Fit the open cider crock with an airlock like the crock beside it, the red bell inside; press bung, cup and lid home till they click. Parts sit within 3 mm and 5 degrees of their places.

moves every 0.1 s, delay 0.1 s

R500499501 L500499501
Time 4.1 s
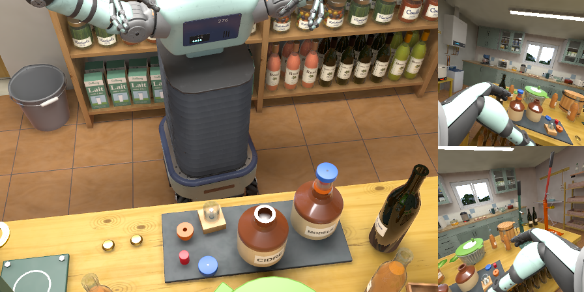C550 R450660483564554445436497423080t513490603i518589604m503590605e374675538 L545682511440549437435515574081t513510603i518411604m503411605e613689597

B504499500
B516497500
R499499499 L499499499 B530494501
B542491502
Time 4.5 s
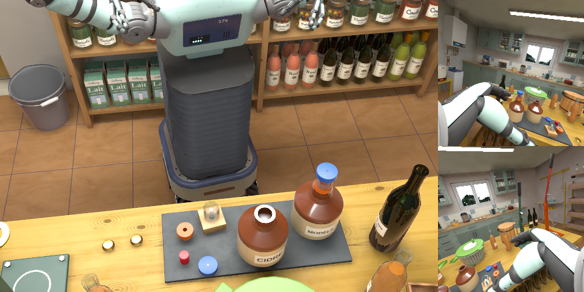C550 R450660479564554445436496423080t513490603i518589604m503590605e374675531 L546682507440549437435516574081t513510603i518411604m503411605e613689591

B551490502
B554489501
B552490501
B545491502
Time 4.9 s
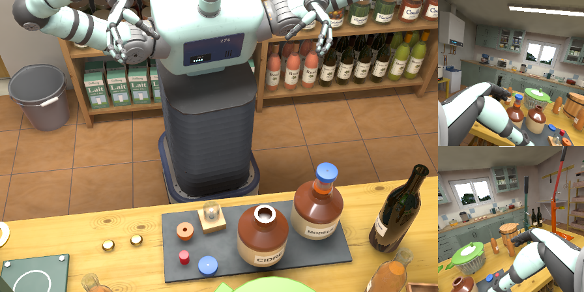C550 R452661452564554446437497423080t513490603i518589604m503590605e375675507 L547683480440549437434515574081t513510603i518411604m503411605e615689568

B534493501
B520496500
hold
hold
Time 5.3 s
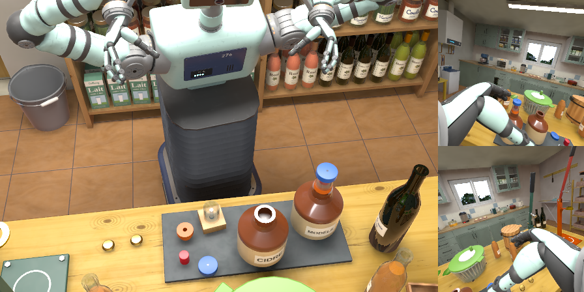C550 R452661442564554446437497423080t513490603i518589604m503590605e376675497 L547683471440549437434515574081t513510603i518411604m503411605e615689558

hold
hold
hold
hold
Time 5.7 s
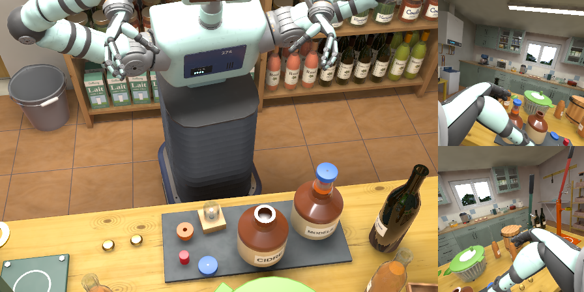C550 R452660443564554445437497423080t513490603i518589604m503590605e376675497 L548682472440549437434515574081t513510603i518411604m503411605e615689558

hold
hold
hold
hold
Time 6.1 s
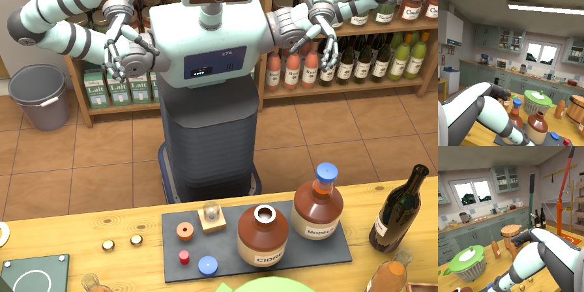C550 R452660444564554445437497423080t513490603i518589604m503590605e376675497 L548682472440549436434515574081t513510603i518411604m503411605e615689558

hold
Ri499500500m500489500
Ri497500500m500467492
Ri496500500m501452473
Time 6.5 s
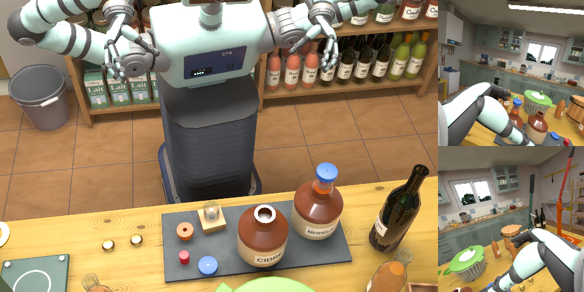C550 R452660443564554445437497423080t513490603i517589604m503576604e376675497 L548682472440549437434515574081t513510603i518411604m503411605e615689558

Ri496500500m502461461
Rm502480466
Rm501495482
hold
